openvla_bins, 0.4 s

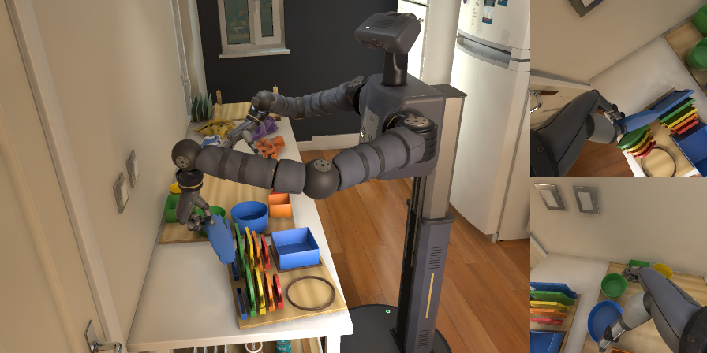R -84 -61 1541, 11 99 -11, -98 12 15, 96, tips 15 -22 118, 21 116 118, 4 116 119, -12 116 116, -28 112 97. L -149 124 1173, 60 62 50, 79 -58 -21, 0, tips 15 -39 124, 25 -50 126, 7 -51 124, -10 -43 56, -22 -42 51. Base. Camera 894, -5 -89 -45

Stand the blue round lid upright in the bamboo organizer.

140 125 179 172 91 126 255 128 128 128 128 128 128 128 128 128 128 128 128 128 128 128 134 184 121 111 124 125 0 128 128 128 128 128 128 128 128 128 128 128 128 128 128 128 128 128 128
